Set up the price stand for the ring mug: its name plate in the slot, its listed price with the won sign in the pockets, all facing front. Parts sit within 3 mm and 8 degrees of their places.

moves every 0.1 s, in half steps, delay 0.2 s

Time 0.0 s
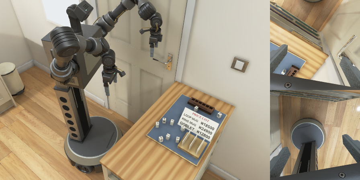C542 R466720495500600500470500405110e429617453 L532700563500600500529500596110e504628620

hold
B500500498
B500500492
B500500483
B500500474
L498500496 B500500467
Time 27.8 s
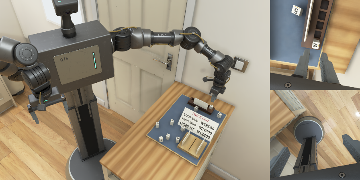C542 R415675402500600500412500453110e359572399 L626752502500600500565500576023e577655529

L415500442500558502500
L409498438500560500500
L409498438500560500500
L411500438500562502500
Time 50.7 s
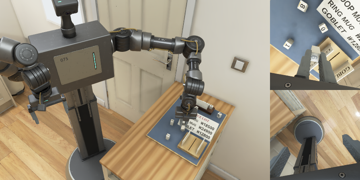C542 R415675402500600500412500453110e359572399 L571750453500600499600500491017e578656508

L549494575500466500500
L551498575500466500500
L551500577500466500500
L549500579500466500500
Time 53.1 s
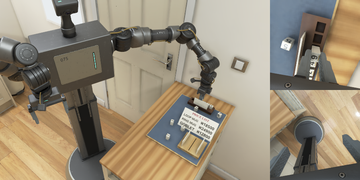C542 R415675402500600500412500453110e359572399 L612765515500600500562500578017e573657544

L500504500
L500508500
L500512500
L500516500
L498518500
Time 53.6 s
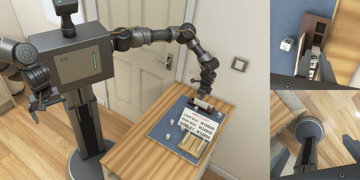C542 R415675402500600500412500453110e359572399 L612766515500600500562500578017e573657544

L498512500
hold
hold
L500500500500500500510
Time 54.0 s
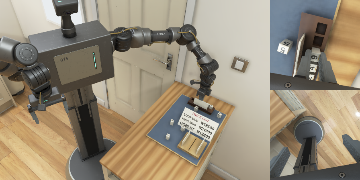C542 R415675402500600500412500453110e359572399 L612769515500600500562500578017e574658542

L500500500500500500506
hold
hold
L500496500
L500486500
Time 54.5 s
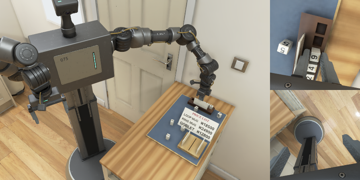C542 R415675402500600500412500453110e359572399 L612769515500600500562500578023e574659542

L500472500
L500448500
L500432500500502500500
L505440494498504500500
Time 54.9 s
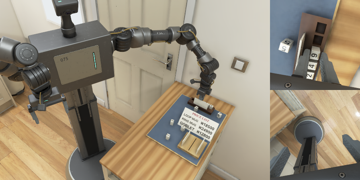C542 R415675402500600500412500453110e359572399 L612766515500600500562500578023e574657544

L513466485498506498509
L533486465496514496500
L551496446495524493500
L562500435493528491500
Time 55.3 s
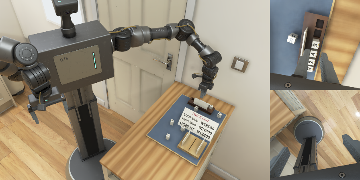C542 R415675403500600500412500453110e359572399 L613755514501600499564500577023e572654548

L564502432491530491500
L565508430491530491500
L562516431491530493500
L552536440491526493500e510532411
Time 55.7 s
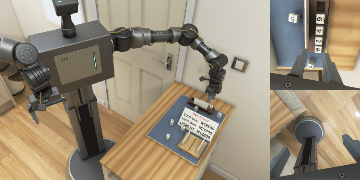C542 R415675402500600500412500453110e359572399 L625755502505600493577500563032e576657536

L542552454493522493500
L527546472496514496500
L511532489
L502514500
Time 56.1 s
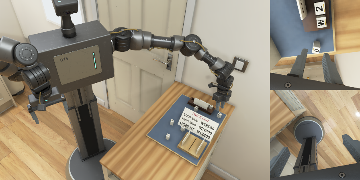C542 R415675402500600500412500453110e359572399 L636762489507599486588500547032e577664518

hold
hold
hold
hold
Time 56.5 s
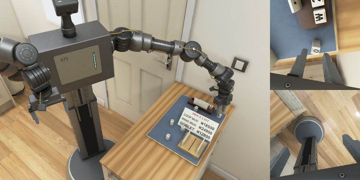C542 R415675402500600500412500453110e359572399 L637766488508599485589500545032e577668513

hold
hold
hold
hold
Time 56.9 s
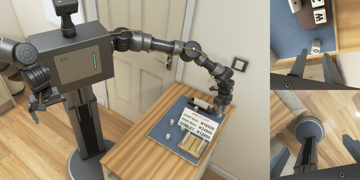C542 R415675402500600500412500453110e359572399 L637766488508599485589500545032e577668513

L500520500498496500500
L500538500500492500500
L500540500500492500500
L500524500500496500468
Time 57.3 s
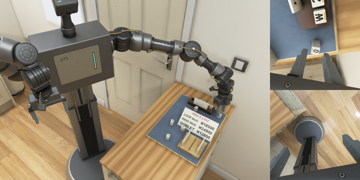C542 R415675403500600500412500453110e359572399 L637767488508598485589500546032e576669513

hold
L500502500
hold
L500498500
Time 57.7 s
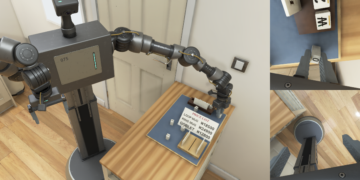C542 R415675402500600500412500453110e359572399 L637773488508599485587500549018e575674510

L500492500500502500500
L498480502500508500500
L489456509500524500500
L480434518500544500500
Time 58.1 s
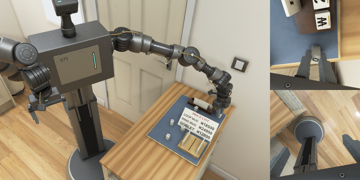C542 R415675402500600500412500453110e359572399 L637772488508599485587500549017e575674510

L472420526500564500500
L465416529500578502500
L465432531500582502500
L465454531500584502500
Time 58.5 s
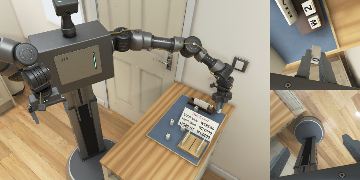C542 R415675402500600500412500453110e359572399 L634761491504599483597499522017e577662520

L465478531500584502500
L465492531500584500500
L465498531500584500500e497504512
L465498535500584500500
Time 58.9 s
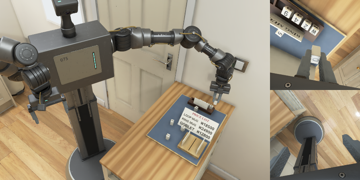C542 R415675402500600500412500453110e359572399 L627750497494598484593500464017e577654528

L467500537500582500500
L467500533500584500500
L469500531500584500500
L469500533502584500500
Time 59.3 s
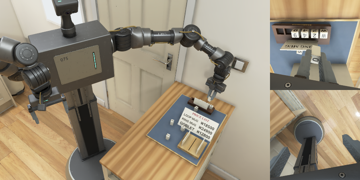C542 R415675402500600500412500453110e359572399 L620750504486598490557500418017e577653531

L469500535502584500500
L469500535500584500500
L469506535500582502500e491506531
Re500500500 L471514534500578502500e491508529
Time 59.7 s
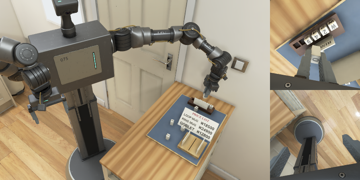C542 R415675402500600500412500453110e359572399 L614750511483599501500500400017e576652535

L475534528500566502500
L482552518500548500500
L491562509500528500500
L498558502
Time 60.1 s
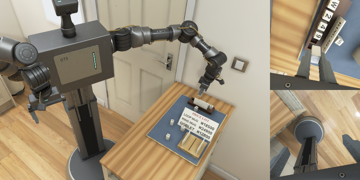C542 R415675403500600500412500453110e359572399 L608754518485598509448500415017e575653540

L500540502
L500522500
hold
hold
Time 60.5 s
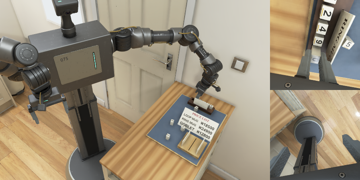C542 R415675402500600500412500453110e359572399 L607765519486598511438500422017e576657536

L500500500
L500500500
hold
L500500500
